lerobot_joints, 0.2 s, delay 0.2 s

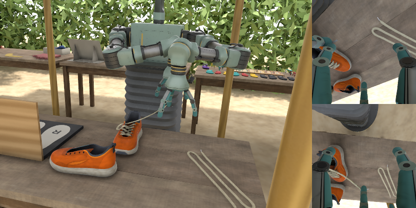R joints 78 -11 -79 97 129 -133 89, 349 147 187, 1 -2 -100, 41 91 -2, 142, tips 0 -82 147, 71 41 147, -71 41 147. L joints 83 38 -79 98 125 -118 5, 520 191 189, 1 -2 -100, 6 100 -2, 142, tips 0 82 146, 70 -41 147, -71 -41 146. Torso joints 393. Base. Camera 1478 313 535, -93 -19 -32, -22 97 5
{"right_j1.pos": 78.2, "right_j2.pos": -10.9, "right_j3.pos": -79.2, "right_j4.pos": 97.1, "right_j5.pos": 128.8, "right_j6.pos": -133.4, "right_j7.pos": 89.3, "right_grip.pos": 100, "right_thumb_x.pos": 0.0, "right_thumb_y.pos": -81.8, "right_thumb_z.pos": 146.8, "right_index_x.pos": 71.2, "right_index_y.pos": 41.0, "right_index_z.pos": 146.6, "right_middle_x.pos": -71.1, "right_middle_y.pos": 40.5, "right_middle_z.pos": 147.0, "left_j1.pos": 83.1, "left_j2.pos": 37.6, "left_j3.pos": -79.5, "left_j4.pos": 97.9, "left_j5.pos": 124.7, "left_j6.pos": -117.6, "left_j7.pos": 5.4, "left_grip.pos": 100, "left_thumb_x.pos": 0.0, "left_thumb_y.pos": 82.2, "left_thumb_z.pos": 146.1, "left_index_x.pos": 70.2, "left_index_y.pos": -40.7, "left_index_z.pos": 147.1, "left_middle_x.pos": -70.9, "left_middle_y.pos": -40.7, "left_middle_z.pos": 146.2, "t1.pos": 392.8, "forward.pos": 0.0, "left.pos": 0.0, "turn_left.pos": 0.0}

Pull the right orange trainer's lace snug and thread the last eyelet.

{"right_j1.pos": 67.2, "right_j2.pos": -13.3, "right_j3.pos": -79.5, "right_j4.pos": 92.3, "right_j5.pos": 116.7, "right_j6.pos": -134.5, "right_j7.pos": 84.1, "right_grip.pos": 100, "right_thumb_x.pos": 0.0, "right_thumb_y.pos": -82.5, "right_thumb_z.pos": 146.6, "right_index_x.pos": 71.1, "right_index_y.pos": 40.9, "right_index_z.pos": 146.7, "right_middle_x.pos": -86.1, "right_middle_y.pos": 48.9, "right_middle_z.pos": 137.9, "left_j1.pos": 74.8, "left_j2.pos": 39.7, "left_j3.pos": -78.4, "left_j4.pos": 97.6, "left_j5.pos": 116.1, "left_j6.pos": -113.9, "left_j7.pos": 0.3, "left_grip.pos": 100, "left_thumb_x.pos": 0.0, "left_thumb_y.pos": 82.5, "left_thumb_z.pos": 146.3, "left_index_x.pos": 87.6, "left_index_y.pos": -44.9, "left_index_z.pos": 138.1, "left_middle_x.pos": -71.6, "left_middle_y.pos": -40.6, "left_middle_z.pos": 146.6, "t1.pos": 390.7, "forward.pos": -0.2, "left.pos": 0.0, "turn_left.pos": 0.0}
